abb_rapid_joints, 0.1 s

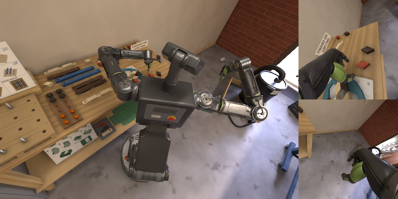R joints 115 99 -76 126 85 -95 40, 331 -434 279, 0 1 -100, 96 -27 0, 29, tips 15 16 124, 15 77 126, 7 43 74, -10 40 66, -22 39 59. L joints 93 36 -97 110 55 -70 72, 512 85 105, 0 0 -100, -99 17 0, 29, tips 15 -16 125, 15 -77 126, 6 -44 75, -10 -40 66, -21 -39 60. Torso joints 420. Base. Camera -446 132 889, 61 -7 -79, 6 -99 14
T_ROB_R: MoveAbsJ [114.9,98.9,-76.2,125.7,84.8,-95.4,39.6], vmax, fine, tool0;
T_ROB_R: g_MoveTo 29.0;
T_ROB_R: Set_thumb [14.7,16.4,124.3];
T_ROB_R: Set_index [14.8,77.3,125.7];
T_ROB_R: Set_middle [6.6,43.4,73.9];
T_ROB_R: Set_ring [-10.1,39.9,65.6];
T_ROB_R: Set_little [-21.7,39.1,59.3];
T_ROB_L: MoveAbsJ [92.9,36.5,-96.8,109.9,55.4,-69.9,71.5], vmax, fine, tool0;
T_ROB_L: g_MoveTo 29.3;
T_ROB_L: Set_thumb [15.1,-16.3,124.5];
T_ROB_L: Set_index [14.7,-77.4,125.6];
T_ROB_L: Set_middle [6.4,-43.7,74.6];
T_ROB_L: Set_ring [-9.6,-40.2,66.4];
T_ROB_L: Set_little [-20.9,-39.5,59.6];
Set_torso [420.1];
Set_base [0.0,0.0,0.0];

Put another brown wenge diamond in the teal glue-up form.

T_ROB_R: MoveAbsJ [115.0,98.9,-76.2,125.8,84.9,-95.4,39.6], vmax, fine, tool0;
T_ROB_R: g_MoveTo 28.7;
T_ROB_R: Set_thumb [14.8,16.7,124.3];
T_ROB_R: Set_index [14.8,77.5,125.7];
T_ROB_R: Set_middle [6.6,43.4,74.0];
T_ROB_R: Set_ring [-10.1,40.0,65.2];
T_ROB_R: Set_little [-21.2,39.0,58.6];
T_ROB_L: MoveAbsJ [90.1,28.5,-96.9,101.6,53.4,-67.2,69.8], vmax, fine, tool0;
T_ROB_L: g_MoveTo 29.6;
T_ROB_L: Set_thumb [15.2,-16.2,124.5];
T_ROB_L: Set_index [14.5,-77.4,125.2];
T_ROB_L: Set_middle [6.4,-43.6,74.6];
T_ROB_L: Set_ring [-9.8,-39.8,66.2];
T_ROB_L: Set_little [-21.1,-39.5,59.0];
